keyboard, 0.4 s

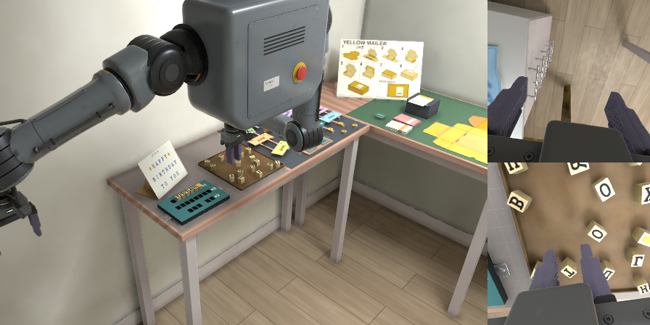R -38 914 1497, 0 100 0, 65 0 76, 29. L -586 792 895, 0 100 0, 71 0 71, 94. Base. Camera 977, 0 53 85, 100 0 0

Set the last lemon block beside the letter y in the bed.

R> d60 f6 w62 e26
